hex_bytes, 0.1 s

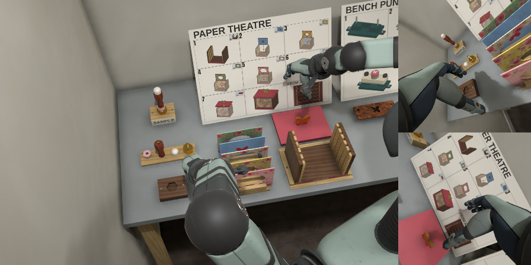R 214 902 775, 0 100 0, -51 0 86, 81, tips 13 -10 103, 18 89 104, 3 90 105, -11 90 102. L -69 947 515, 0 100 0, 47 0 -88, 78, tips 13 7 104, 20 -81 106, 5 -85 105, -9 -34 56. Base. Camera 1856, -6 82 57, 100 8 0

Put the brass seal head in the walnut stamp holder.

8008058028008008000008008008008008008008008008008008008008326FC8557FA7FF8754598007D77FA80082B803800830800800800800800800800
